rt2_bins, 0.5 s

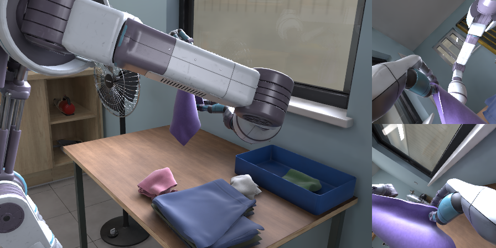R 662 92 244, -53 85 0, 85 53 0, 11, tips 22 42 154, 30 74 155, 6 73 155. L 592 90 445, 9 -84 -54, 17 55 -82, 0, tips 22 -48 154, 30 -68 156, 6 -65 155. Base. Camera -205 -988 619, 56 77 -31, 81 -59 2

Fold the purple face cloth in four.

0 128 128 128 128 128 128 255 128 133 128 128 121 128 128 122 128 128 128 128 128 128 128 255 128 128 128 128 128 128 128 128 128 128 128 128
